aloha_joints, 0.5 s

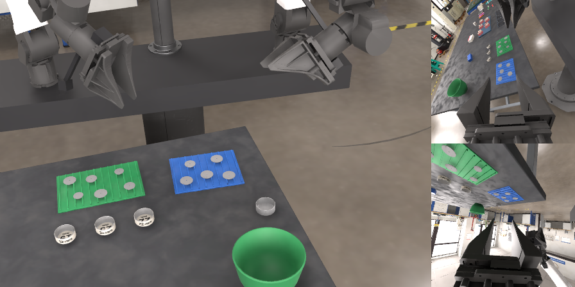R joints 32 -24 151 -1 76 -12, 313 -105 131, 55 63 -55, -77 64 -4, 37. L joints -11 2 129 44 29 71, 339 182 186, 21 -85 -48, -93 -2 -37, 54. Camera 1231 -55 675, -80 11 -59, 17 99 -4
[-0.192, 0.042, 2.250, 0.759, 0.507, 1.231, 0.72, 0.554, -0.424, 2.627, -0.023, 1.325, -0.213, 0.49]

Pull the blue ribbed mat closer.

[-0.055, 0.282, 1.935, 0.726, 0.700, 0.758, 0.72, 0.562, -0.116, 2.399, 0.042, 1.239, -0.373, 0.49]
